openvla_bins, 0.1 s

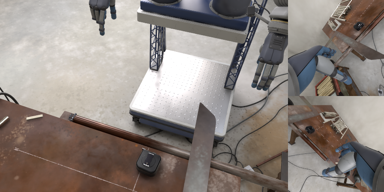R -105 -211 766, 5 65 76, -34 73 -60, 46, tips 13 -1 104, 13 79 105, 5 37 63, -8 34 56. L 321 -65 738, -2 64 77, 36 -72 60, 81, tips 13 10 103, 18 -89 104, 3 -89 105, -11 -90 102. Camera 1470, -1 -64 -77

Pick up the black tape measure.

127 138 128 126 134 118 96 128 131 128 128 125 128 128 128 128 128 128 128 115 139 127 131 124 132 255 128 128 128 128 128 128 128 128 128 128 128 128
